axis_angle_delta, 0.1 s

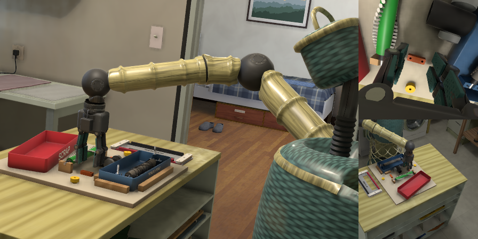R 791 129 65, 0 0 -100, -90 -44 0, 47. Camera -547 1063 575, 70 -68 -22, -67 -73 11

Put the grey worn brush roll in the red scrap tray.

position: -1.6 -2.5 2.6; rotation: 0.04 0.07 -1.00 0.6
